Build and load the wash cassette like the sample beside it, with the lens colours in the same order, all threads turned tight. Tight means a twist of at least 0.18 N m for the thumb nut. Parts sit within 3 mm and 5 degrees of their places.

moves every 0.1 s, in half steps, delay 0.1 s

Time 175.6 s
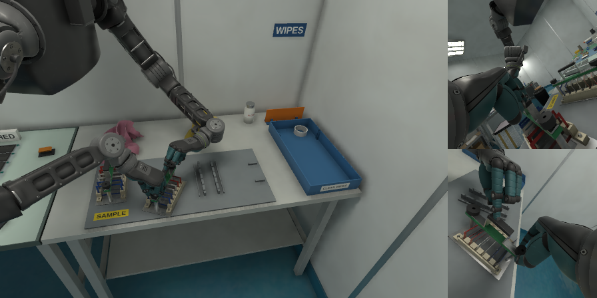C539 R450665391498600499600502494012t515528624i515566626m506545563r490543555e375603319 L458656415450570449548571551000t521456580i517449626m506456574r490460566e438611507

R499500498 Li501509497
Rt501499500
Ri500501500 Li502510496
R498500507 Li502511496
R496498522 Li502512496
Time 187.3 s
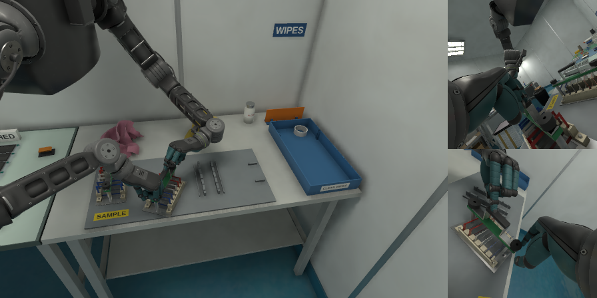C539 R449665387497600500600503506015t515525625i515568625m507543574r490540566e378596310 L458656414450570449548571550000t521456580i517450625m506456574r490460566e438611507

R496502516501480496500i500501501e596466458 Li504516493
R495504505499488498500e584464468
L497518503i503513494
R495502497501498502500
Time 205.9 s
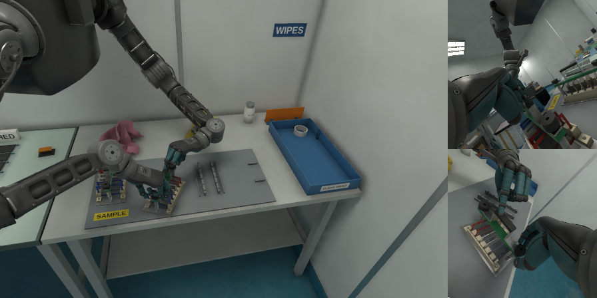C539 R450665390498600500599502515035t515522624i524571625m506572625r490540566e378598312 L458656413450570448548572551000t521456580i523454624m506456574r490460566e438611507

hold
hold
hold
R498500501t500504500i500496500m500496500 Li502510495
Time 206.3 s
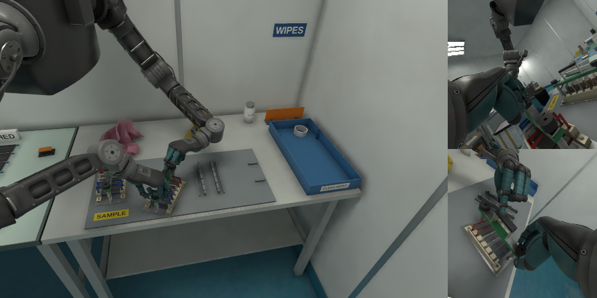C539 R449666391498600500599502515035t515522624i524571625m506572625r490540566e378598312 L458656414450570449548572551000t521456580i517454624m506456574r490460566e437611507

Li501509495
Rt500504500m500496500 Li501509496
Rt500504500i500496500m500496500 Li500508496
Rm500496500 Li501510495
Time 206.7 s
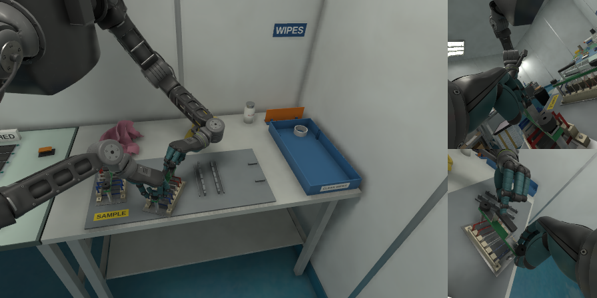C539 R449666391498600500599502515027t515526624i524568625m506568625r490540566e378598312 L458656414450570449548571551000t521456580i517451625m506456574r490460566e437611507

Rt500503500i500499500m500501500 Li501510495
Rt500503500i500502500
Ri500498499m500497499
Rt501513496i499491498m500491497r500500498 L496518501i501512496
Rt502523491i498485496m499486495r500500497
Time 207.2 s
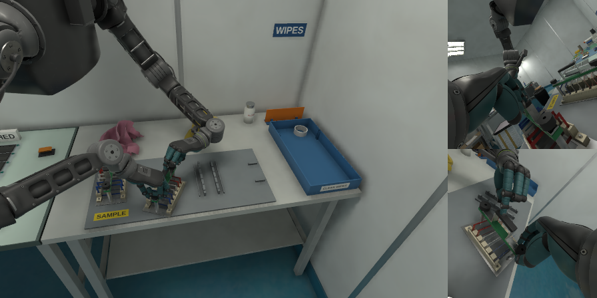C539 R449665391498600500599502515023t515529624i524567625m506567625r490540566e378598312 L458656414450570449548571551000t521456580i517450625m506456574r490460566e438611507

R498500501500504500500t503528489i498484496m499485494 L496518499
R499500498500516500500t503528489m499485494r500500497
R499500498501524502500i498486495r500500497 Li502514495
R499500496501528502500t502525491i497488496m500486495
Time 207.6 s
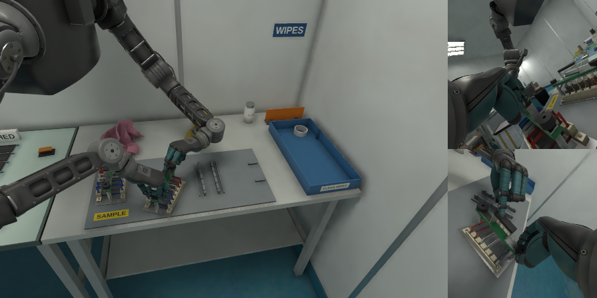C539 R449666391498600501600502507019t515531624i524563625m505566625r490541562e377599313 L458656414450570449548571551000t521456580i517449625m506456574r490460566e438611507

R499500496500528500500t503528489i497487495m500485494r500501497 Li503515494
R499500496500524500500
R499500496500522500500r500501497
R498500494498522501500
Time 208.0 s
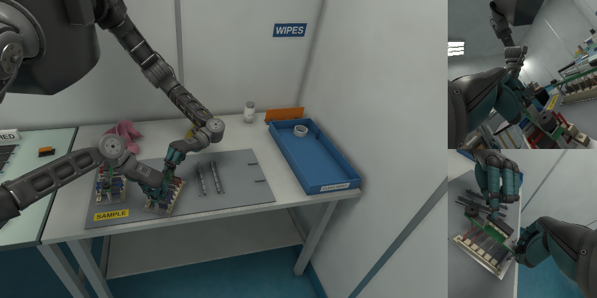C539 R450666391498600502599502489019t515531624i524564625m506566625r490542558e374603319 L458656414450570449548572550000t521456580i517451625m506456574r490460566e438611507

R498500494498522501500 L496518501
R498500494500522500500r500501499
R498500494500522500500
R496500495498522501500
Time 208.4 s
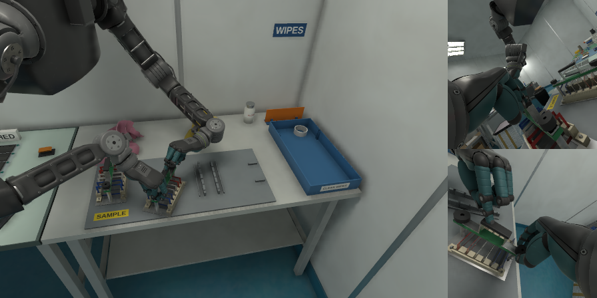C539 R450666391498600502596502473019t515531624i524564625m506566625r490542556e371606325 L458656414450570449548572550000t521456580i517452625m506456574r490460566e438611507

R496500495498522501500
R498500494501522502500
R496500495501522502500
R496500495498522501500
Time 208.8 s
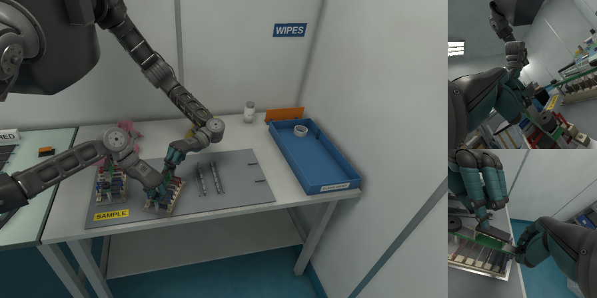C539 R450666392498600503591503458019t515531624i524564625m506566625r490543556e369609331 L458656414450570449548572550000t521456580i517452625m506456574r490460566e438611507

R496500495498520501500
R496500493498514501500
R496500493498510501500
R496500493500508500500 Li502512494
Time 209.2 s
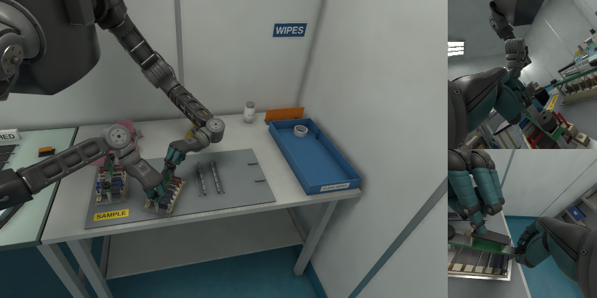C539 R450666392499600502585502447019t515531624i524564625m506566625r490543556e368611336 L458656414450570449548571550000t521456580i517452625m506456574r490460566e438611507

R496500493501508502500 Li502512495
R496500493499508502500 L494518502i499511495
R496500495498512501500
R496500495498516501500 Li497510495
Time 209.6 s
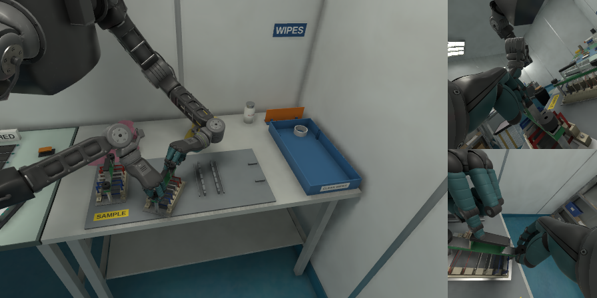C539 R450665392498600503582503442019t515531624i524564625m506566625r490543556e367612338 L458656414450570449548571551000t521456580i518451625m506456574r490460566e438611507

R496500493500516500500 L496516499502500499500
R496500493500510500500 L496516499i501510496
Li500510496
Rt505528489 L495518497
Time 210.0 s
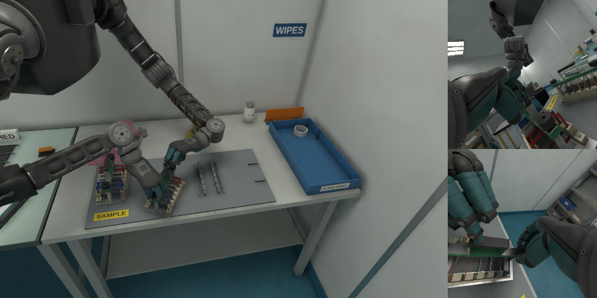C539 R450666392499600503577502436019t514530624i524563625m506566625r490543556e366613342 L458656415450570449548571551000t521456580i517449625m506456574r490460566e438611507

hold
Li501512496
R496500495498504501500
R496500495498508501500 L495518497i502514495
R496500493501512502500 Li504517493
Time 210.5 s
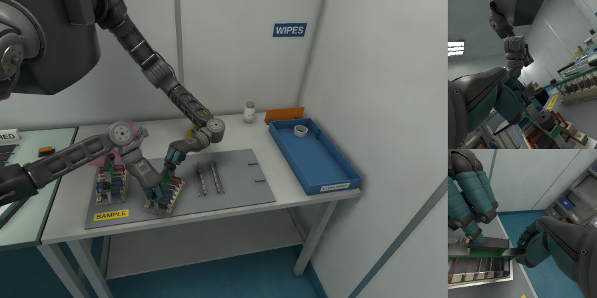C539 R450666392499600502575502434019t514531624i524563625m506566625r490543556e366613342 L458656415450570449548572550000t521456580i517449625m506456574r490460566e438611507

R496500493501516502500 Li504517493
R494500493498514501500t506528488 Li504517493
Li504517493
R496500495 Li504518492
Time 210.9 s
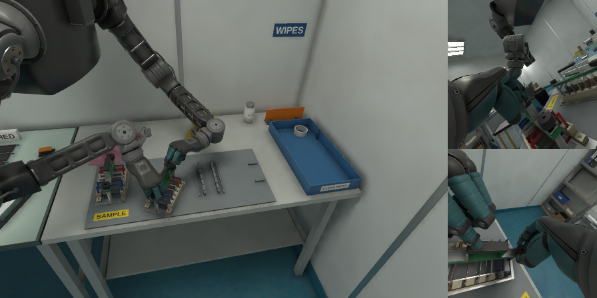C539 R450665391499600502569502428019t514531624i524564625m506566625r490543556e366614346 L458656414450570449548572550000t521456580i517450625m506456574r490460566e438611507

Li505518492
L496518499
R496500495501504502500
R496500495501508502500 Li505517492
R496500495500512500500t507528489i497485495 Li505517492
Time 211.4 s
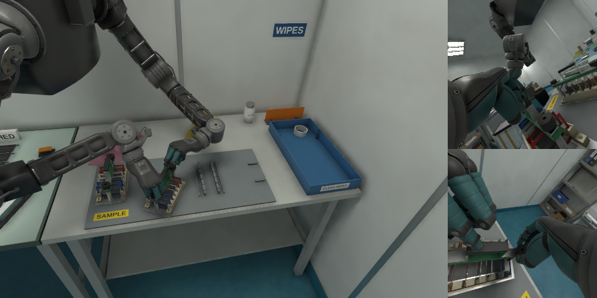C539 R450666391499600503568503427019t514531624i524564625m506565625r490543556e366614346 L458656414450570449548572550000t521456580i517452625m506456574r490460566e438611507

R496500495500514500500 L496518501
R496500495498514501500 Li505518491
R496500495 Li505517492
hold
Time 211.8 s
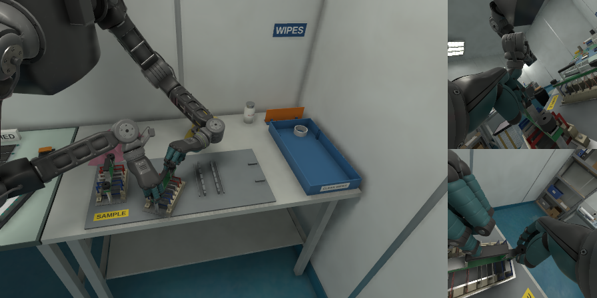C539 R450666392500600503562502421019t514531624i524564625m506565625r490543556e366615350 L458656414450570449548572550000t521456580i517452624m506456574r490460566e438611507

hold
R498500499500500500500t508528488
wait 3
R498500499
Li505517492
hold
Rt509528489
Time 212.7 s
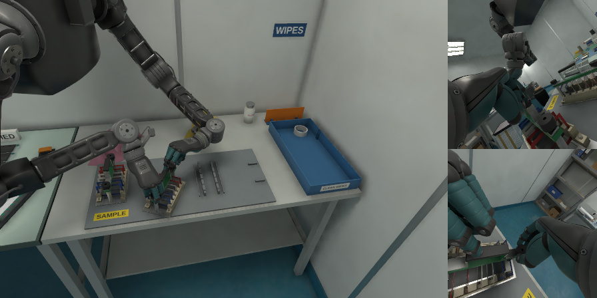C539 R450666392500600502562502421018t514531624i524564625m506565625r490543556e366615350 L458656414450570449548572550000t521456580i517452624m506456574r490460566e438611507

Li505518492
Rt505516495i498492498m500491497
Rt500502500i500499500m500499500 Li506519491
Rt500498500i500502500m500502500 Li505518492
Rt500497500i500504500m500504500
Rt501493500i500507500m500507500r500499502 L497518503
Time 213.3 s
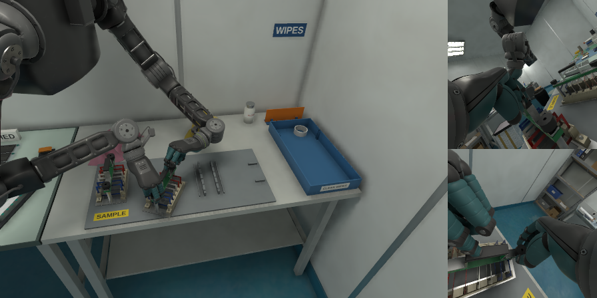C539 R450665391500600502562502421022t513529624i525565625m506567625r490543556e366615350 L458656414450570449548572550000t521456580i517453624m506456574r490460566e438611507

Rt501493500i499507500m500505500r500499505 Li505516493
Rt501495500i499504500m500502500r500499505
R501500502i499500500r500499506
R500500500500498500500r500499505 Li504515493
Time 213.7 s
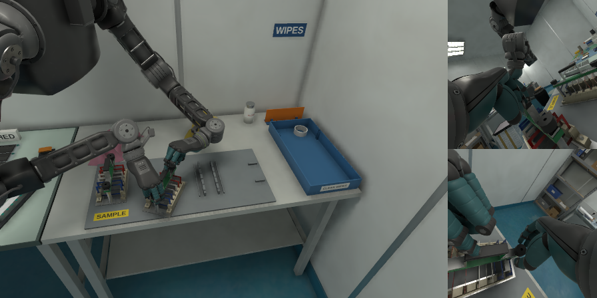C539 R449666391500600502561502421035t514522624i524573625m506573625r490542560e366615350 L458656414450570449548572550000t521456580i517454624m506456574r490460566e438611507

R499500496500492500500r500499504 L499518504
R498500494501486502500m501500500
R499500498501480502500 Li504515493
R500500500500474500500
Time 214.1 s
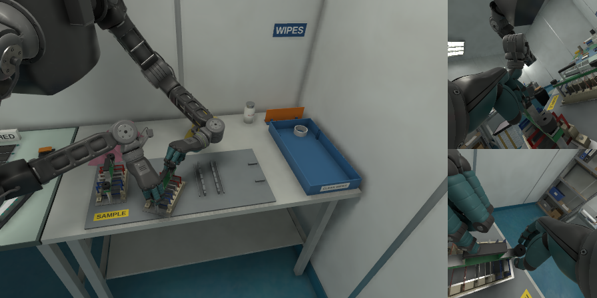C539 R449666391499600503566503425035t515522624i524571625m506572625r490540566e366614348 L458656414450570449548572550000t521456580i517453624m506456574r490460566e438611507

R498500501499470498500
R498500501498466501500
R500500500498464501500
R500500500500464500500
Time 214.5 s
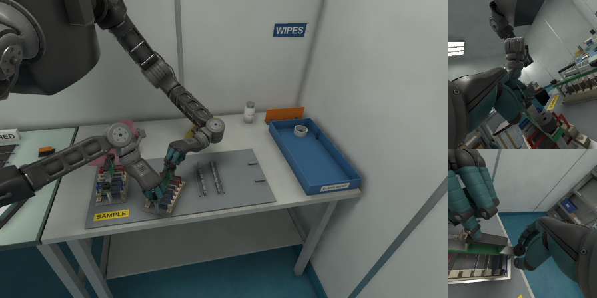C539 R449666391498600502581502441035t515522624i524571625m507572625r490540566e367612339 L458656414450570449548572550000t521456580i517453624m506456574r490460566e438611507

R500500500500464500500 Li504515493
R500500500500464500500
R500500500500466500500
R498500501500466500500
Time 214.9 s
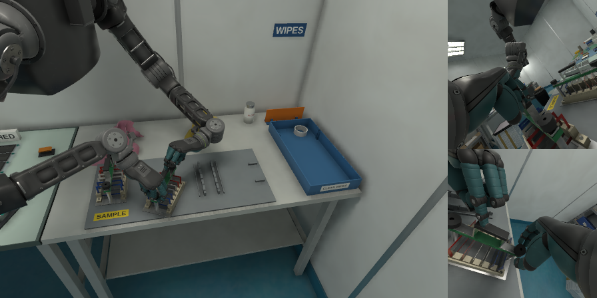C539 R449666390498600501594503465035t515522624i524571625m507572625r490540566e369608329 L458656414450570449548572550000t521456580i517453624m506456574r490460566e438611507

R501500502500464500500 L497516503
R500500500500464500500
R500500500500466500500 L499518502
R498500501500470500500
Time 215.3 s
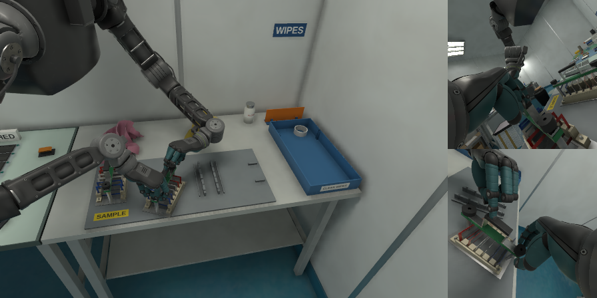C539 R449665390497600500600503491035t515522624i524571625m507572625r490540566e374603319 L458656414450570449548572550000t521456580i517453624m506456574r490460566e438611507

R500500500500476500500
R498502501500480500500e508488483 L497518503
R498502501500486500500e491496498
R498500501500492500500
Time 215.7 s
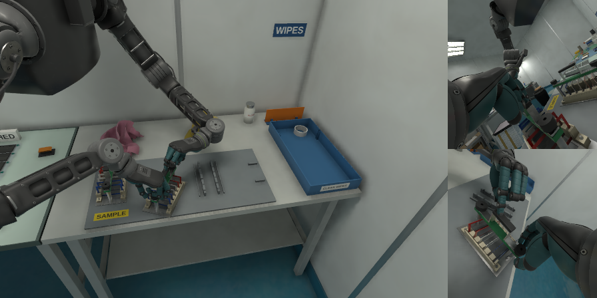C539 R449666390497600500599503511035t515522624i524571625m507572625r490540566e377599313 L458656414450570449548572550000t521456580i517453624m506456574r490460566e438611507

Re491500505
hold
hold
hold
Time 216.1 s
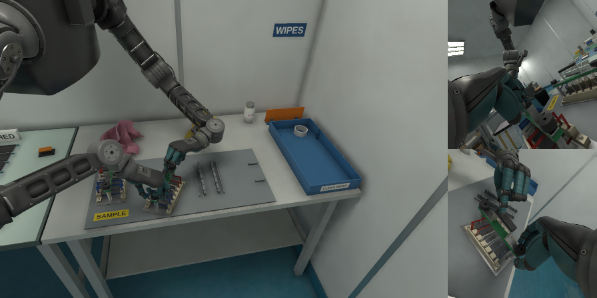C539 R449665390497600500599503514035t515522624i524571625m507572625r490540566e375599314 L458656414450570449548572550000t521456580i517453624m506456574r490460566e438611507

hold
R501500502e509498495
Re516498491
hold
hold
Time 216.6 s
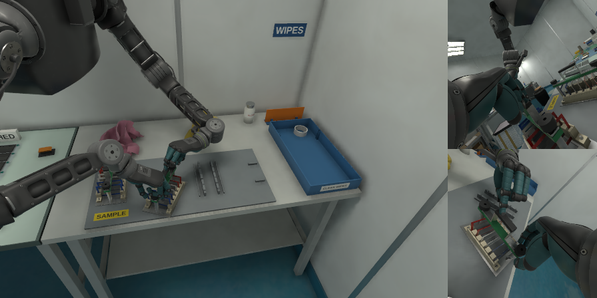C539 R449665390498600499599502514035t515522624i524571625m507572625r490540566e377598313 L458656414450570449548572550000t521456580i517453624m506456574r490460566e438611507

hold
R500502500
Rt500504500i500495500m500495500
hold
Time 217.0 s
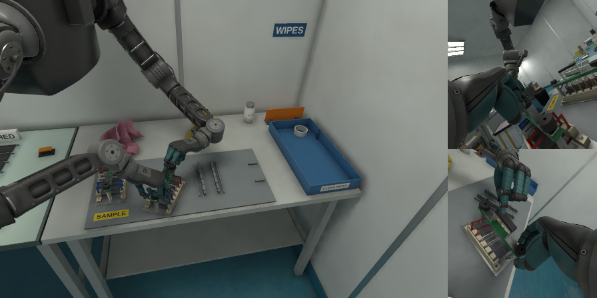C539 R449666390497600499599503514035t515522624i524571625m507572625r490540566e377599313 L458656414450570449548572550000t521456580i517453624m506456574r490460566e438611507

Rt500504500i500495500m500495500
Rt500503500i500495500m500495500
Rt500503500i500501500m500495500
Rt500503501i500501500m499500500
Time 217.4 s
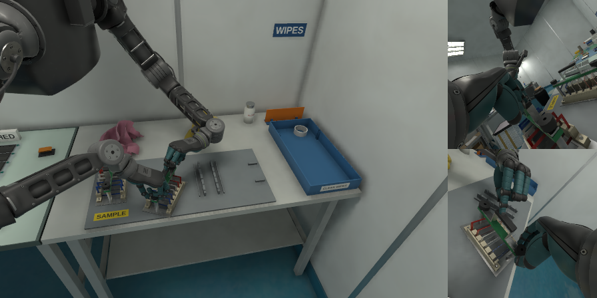C539 R450666390498600500599502514024t515526624i524566626m507566626r490540566e377599313 L458656414450570449548572550000t521456580i517453624m506456574r490460566e438611507

Rt500503500m500501499
Rt500504500
Rt500501500i500499500m500499500
Rt501511497i499494498m499493498r500500499
Rt502522492i498488496m499487495r500500497
Rt503530487i498484495m499484493 Li503514493
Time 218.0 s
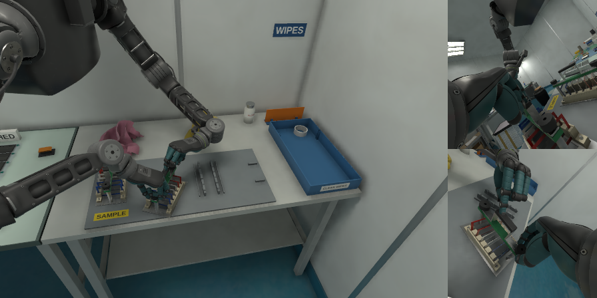C539 R449666390497600500599503514021t515530624i524566625m506566625r490540565e377599313 L458656414450570449548572550000t521456580i517453624m506456574r490460566e438611507

R500500500500502500500t503529488r500500497
R500498500502512499500r500500497 Li503513494
R500498500502522499500 Li502511495
R500498500500528500500r500500497
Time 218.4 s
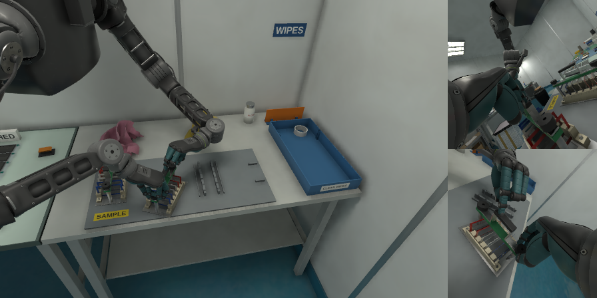C539 R449666391498600500600502508018t514531624i524565625m505565625r490540561e376599314 L458656414450570449548572550000t521456580i517452624m506456574r490460566e438611507

R499498498500528500500
R499500498500526500500t506528488r500501497 Li502511495
R499500498498522501500
R499498496498516501500 L496518501
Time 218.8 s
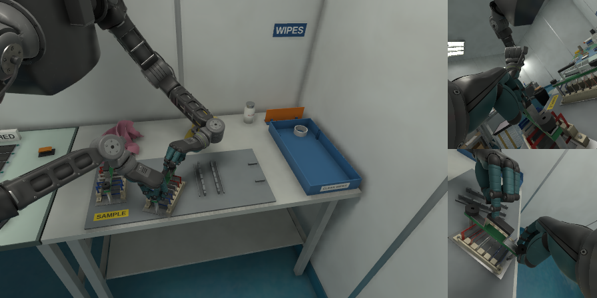C539 R449666391498600501599502489018t511532624i525564625m506566625r490541558e372603320 L458656414450570449548572551000t521456580i517451625m506456574r490460566e438611507

R499498496500510500500t509528489r500501499 Li503515494
R501500496500508500500
R499500496500508500500t510528488r500501499
R499498496500508500500 Li502513494
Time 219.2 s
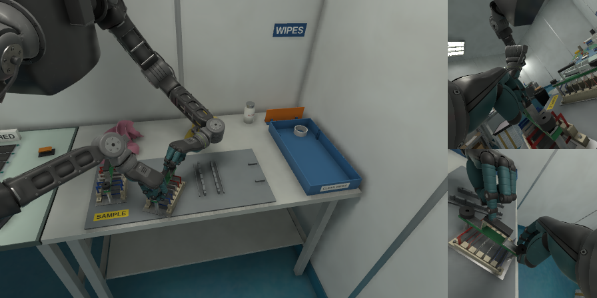C539 R449666391498600501598502482018t511531624i525564625m506566625r490542557e371605323 L458656414450570449548572550000t521456580i517451625m506456574r490460566e438611507

R499500496498508501500 Li503515494
R499500496498508501500t510529488r500501499
R499498496500508500500
R499498496500508500500
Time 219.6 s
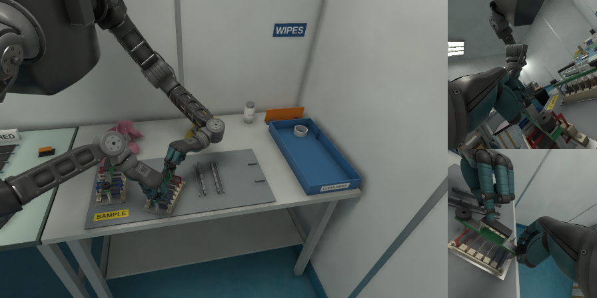C539 R449666391498600501597502476018t512532624i525564625m506566625r490543556e370606325 L458656414450570449548572550000t521456580i517451625m506456574r490460566e438611507

R499500496500510500500t511529488
R499500496500510500500 L496520501
R499498496499510502500
R499498496499514502500 L496518501
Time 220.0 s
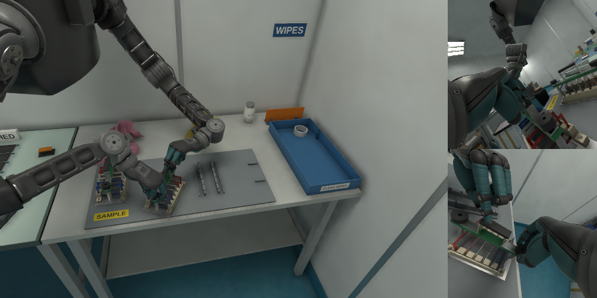C539 R449666391498600501596502471018t512531624i525564625m506565625r490543555e369607327 L458656414450570449548572550000t521456580i517451625m506456574r490460566e438611507

R499500496500518500500 Li503514494
R499500496500516500500
R499500496500512500500t511529488i496486495 Li503513494
R499500496500510500500 Li502512495
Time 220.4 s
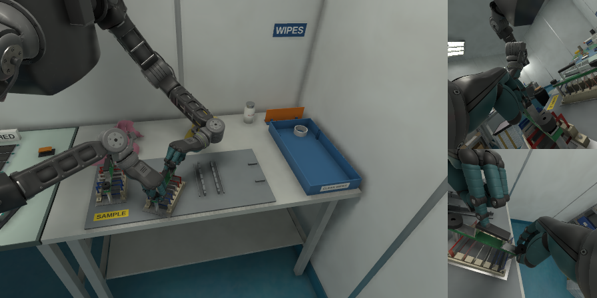C539 R449666391498600502592503461018t513531624i525564625m506565625r490543555e368609331 L458656414450570449548572550000t521456580i517452624m506456574r490460566e438611507

R499500496498508501500
R499500496498508501500
R499500496500508500500 Li496512494
R498500501500498500500t511530487
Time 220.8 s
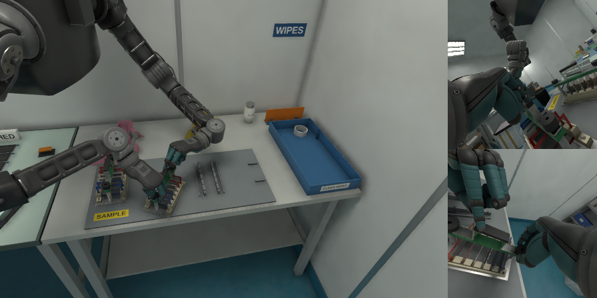C539 R449666391498600502590502456018t513531624i524564625m506565625r490543555e367610333 L458656413450570449548572550000t521456580i525455624m506456574r490460566e438611507

hold
hold
Li503513495
hold
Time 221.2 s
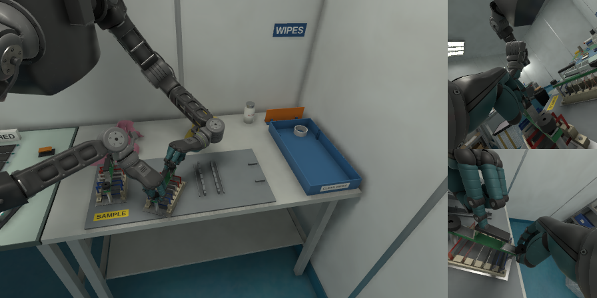C539 R449666391498600501591502458018t514531624i523565625m505565625r490543555e368609333 L458656414450570449548572550000t521456580i517454624m506456574r490460566e438611507

Li503512495
Rt507517495i499492498m500492497 Li502512495
Rt501502500i500499500m500499500 L498518501
Rt500498500i500502500m500502500 Li502512495
Rt500497500i499504500m500504500
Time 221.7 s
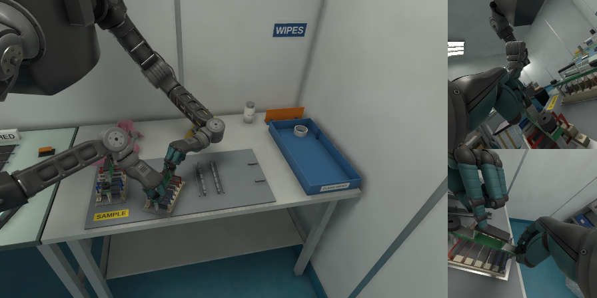C539 R449666391498600501591502458020t513530624i524565625m505566625r490543555e367609333 L458656414450570449548572550000t521456580i521452625m506456574r490460566e438611507

Rt501490500i500510500m500509500r500499502
Rt502489500i500511500m500508500r500498506 Li497511495
Rt502493500i500505500m501504500r500497507
Rt501498500r500498506 Li497510496
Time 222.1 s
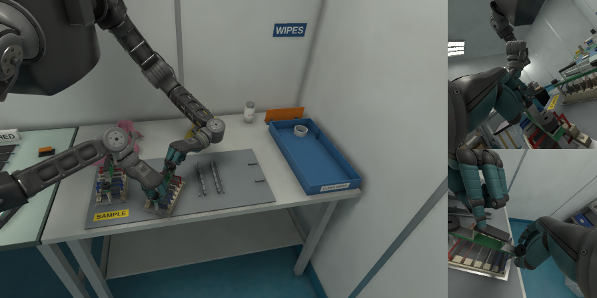C539 R449666391498600501591502458038t514521624i524574625m505574625r490542558e367610333 L458656414450570449548572551000t521456580i522453625m506456574r490460566e438611507

R498496501i500498500r500499505 L495514504
R498484501 L495502504
R499470498 L496484501
R500454500r500500501 L498464501
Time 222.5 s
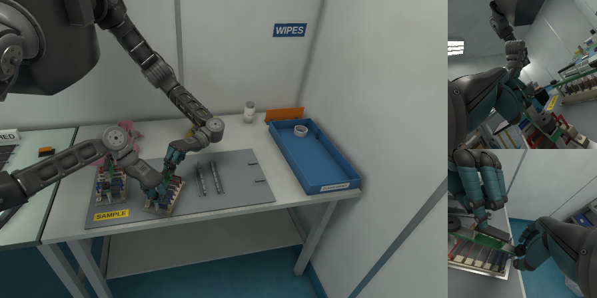C539 R449664391498600501591502458040t515519624i524575625m506574625r490540565e367610333 L458656414450570449548571551000t521456580i517454624m506456574r490460566e437611508

R500446500 L502448499i500504498
R502440499 L502440499i499495502
R501444498 L500442500
R500454500 L500452500i499496502
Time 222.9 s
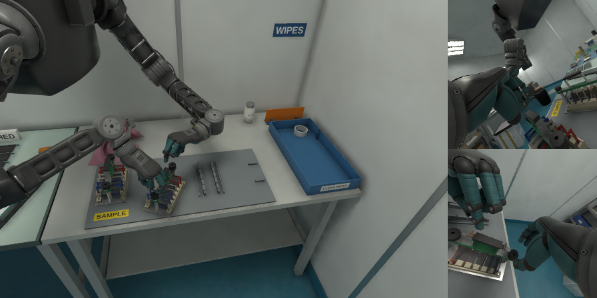C539 R449653391498600502591502458040t515519624i524575625m506574625r490540566e368609332 L458645414450571450549571551000t521456580i518459622m506456574r490460566e437610511

R500470500 L499468498i499497501
R500486500
R500498500 L500498500
hold
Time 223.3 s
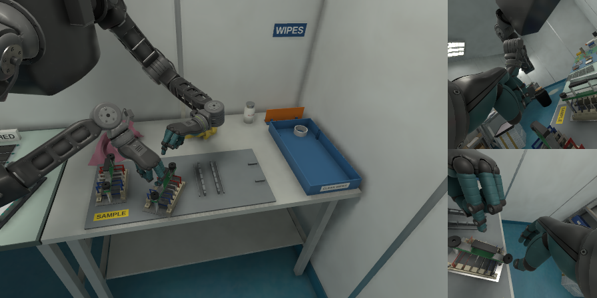C539 R450646391498600501591502458040t515519624i524575625m506574625r490540566e368610333 L458638414450571450548571551000t521456580i517453624m506456574r490460566e438610513

hold
hold
hold
hold
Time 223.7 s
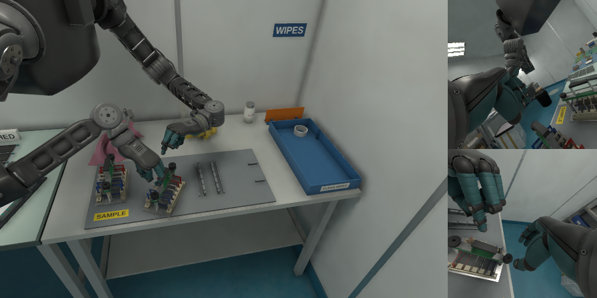C539 R450646391498600501591502458040t515519624i524575625m506574625r490540566e368610333 L458638414450570450548571551000t521456580i517452625m506456574r490460566e438610513

hold
hold
hold
hold
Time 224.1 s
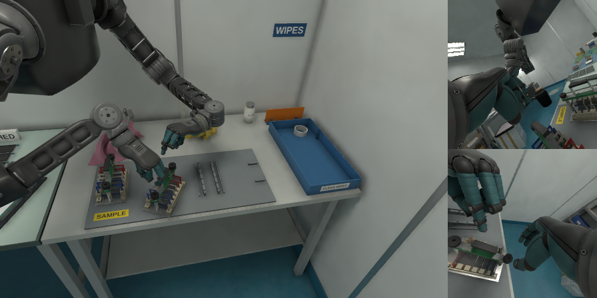C539 R450646391498600501591502458040t515519624i524575625m506574625r490540566e368610333 L458638414450570450548571551000t521456580i517452625m506456574r490460566e438610513

done
